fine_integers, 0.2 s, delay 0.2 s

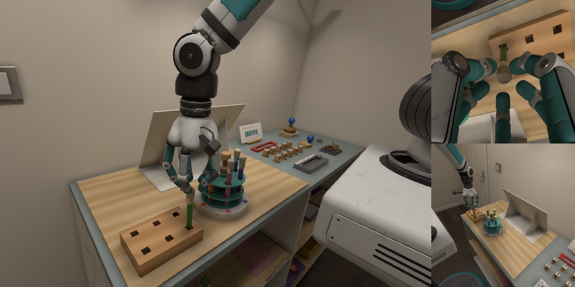R 412 220 179, 0 0 -100, 98 22 0, 33, tips 0 -25 147, 24 -8 147, 14 19 147, -15 20 147, -23 -8 147. Base. Camera 112 480 420, 64 -69 -35, -71 -70 8
41246,21966,17948,-19631,-24510,-21,3289,0,-2487,14694,2357,-765,14677,1415,1932,14669,-1453,1975,14710,-2342,-758,14674,0,0,0

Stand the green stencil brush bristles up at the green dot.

42015,21620,15036,-19636,-24519,-22,3282,0,-2464,14725,2363,-778,14673,1429,1936,14666,-1467,1979,14707,-2343,-799,14674,-4,-4,0
